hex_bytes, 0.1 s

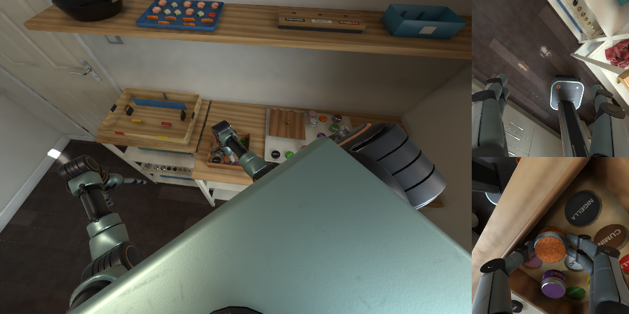R -43 786 413, 8 99 -9, -61 12 78, 45, tips 0 -32 145, 12 31 146, -12 31 147. L -478 678 197, 0 100 0, 82 0 58, 126, tips 0 75 145, 12 -74 147, -12 -74 147. Base. Camera 1687, 0 88 48, 100 0 0

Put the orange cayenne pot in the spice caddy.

804804815800800800C15800800800800800800800800800800800800800800800000800800800800800800800800800800800800
